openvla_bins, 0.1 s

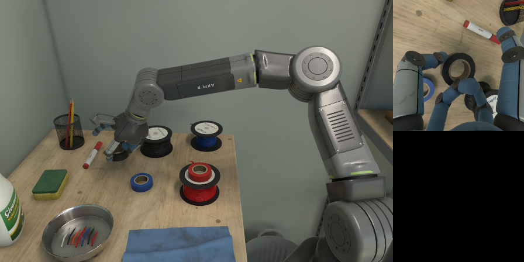R -224 58 857, -46 63 62, 44 -45 78, 55, tips 0 -36 147, 86 0 147, -1 36 147, 21 0 95. Camera 561, 1 -86 -50

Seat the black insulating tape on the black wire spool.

138 118 138 128 131 130 69 128 128 128 128 128 128 128 128 128 128 128 128
